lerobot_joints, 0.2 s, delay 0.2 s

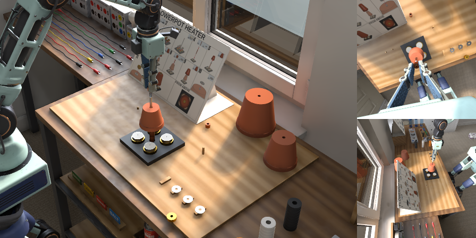R joints 20 26 21 97 -11 58 17, 527 -37 263, 0 -1 -100, -21 -98 0, 17. Torso joints 356. Base. Camera -378 -1082 1217, 55 56 -62, 71 -70 0
{"j1.pos": 20.2, "j2.pos": 26.5, "j3.pos": 21.0, "j4.pos": 97.3, "j5.pos": -11.2, "j6.pos": 58.2, "j7.pos": 16.8, "grip.pos": 12, "t1.pos": 356.0, "forward.pos": 0.0, "left.pos": 0.0, "turn_left.pos": 0.0}

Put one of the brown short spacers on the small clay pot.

{"j1.pos": 20.1, "j2.pos": 26.9, "j3.pos": 20.8, "j4.pos": 97.8, "j5.pos": -11.4, "j6.pos": 57.2, "j7.pos": 17.0, "grip.pos": 5, "t1.pos": 356.0, "forward.pos": 0.0, "left.pos": 0.0, "turn_left.pos": 0.0}
